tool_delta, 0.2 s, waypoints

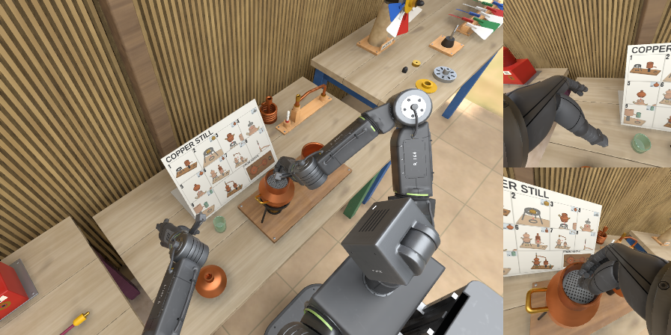R 82 870 575, -33 94 0, -6 -2 100, 4, tips 13 30 104, 20 45 105, 5 49 105, -9 36 47, -18 35 42. L -208 857 388, 15 85 51, 96 0 -29, 81, tips 12 10 103, 20 -88 105, 5 -89 105, -8 -34 56, -18 -33 50. Base. Camera 1099, 0 82 57, 100 0 0

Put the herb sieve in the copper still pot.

R496500509500500500496t499511496i499498499m500491495r500499500l500500500 L500500500500500500499t500501500i500500500m500499500r500500499l500500500 B500500500
